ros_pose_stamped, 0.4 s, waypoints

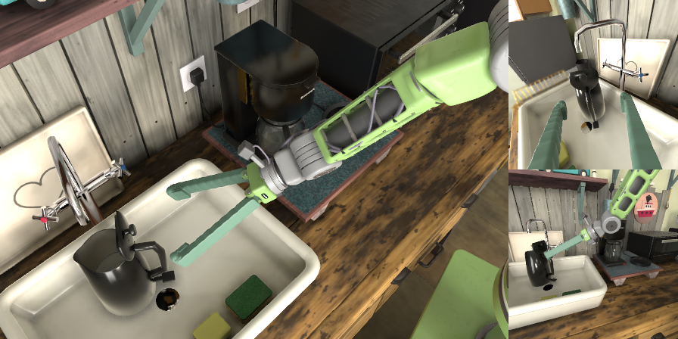R 813 410 155, 60 63 -49, 71 -71 -4, 140. Camera 392 702 966, 37 -49 -79, -81 -58 -2
pose: {position: {x: 0.8133, y: 0.4104, z: 0.1549}, orientation: {x: -0.801, y: -0.320, z: -0.459, w: 0.212}}
gripper: {position: 0.1399}

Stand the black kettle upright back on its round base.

pose: {position: {x: 0.7987, y: 0.4192, z: 0.1519}, orientation: {x: -0.793, y: -0.349, z: -0.457, w: 0.202}}
